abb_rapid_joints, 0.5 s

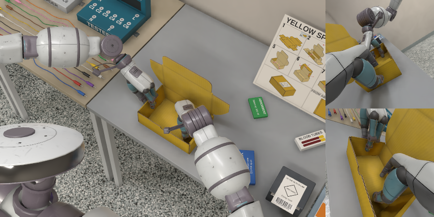R joints 76 40 -63 110 50 -63 19, 684 -27 23, 1 0 -100, 72 69 1, 36, tips 21 19 153, 21 98 155, 9 54 92. L joints 96 53 -88 95 134 -48 -77, 676 125 51, 0 -34 -94, 1 94 -34, 0, tips 22 -47 151, 24 -77 155, 9 -56 79. Torso joints 450. Base. Camera -56 -478 1483, 44 32 -84, 59 -81 0
T_ROB_R: MoveAbsJ [76.0,39.6,-63.5,110.0,49.5,-62.9,19.3], vmax, fine, tool0;
T_ROB_R: g_MoveTo 36.4;
T_ROB_R: Set_thumb [20.9,19.3,152.7];
T_ROB_R: Set_index [21.0,97.8,154.5];
T_ROB_R: Set_middle [8.8,54.4,91.6];
T_ROB_L: MoveAbsJ [95.9,53.4,-88.0,94.7,133.8,-47.9,-76.9], vmax, fine, tool0;
T_ROB_L: g_MoveTo 0.0;
T_ROB_L: Set_thumb [21.7,-47.4,151.0];
T_ROB_L: Set_index [23.5,-76.8,154.6];
T_ROB_L: Set_middle [8.9,-55.7,78.6];
Set_torso [450.5];
Set_base [0.0,0.0,0.0];

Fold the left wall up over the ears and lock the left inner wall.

T_ROB_R: MoveAbsJ [75.2,39.3,-64.2,108.6,49.0,-61.9,18.6], vmax, fine, tool0;
T_ROB_R: g_MoveTo 42.2;
T_ROB_R: Set_thumb [21.1,15.1,152.7];
T_ROB_R: Set_index [21.2,100.6,154.4];
T_ROB_R: Set_middle [8.8,54.4,91.8];
T_ROB_L: MoveAbsJ [96.9,51.4,-90.9,93.3,128.8,-47.5,-73.5], vmax, fine, tool0;
T_ROB_L: Set_thumb [22.7,-55.5,147.9];
T_ROB_L: Set_index [26.2,-60.6,149.5];
T_ROB_L: Set_middle [8.9,-55.6,78.7];
Set_torso [449.1];
Set_base [0.0,-0.1,0.0];
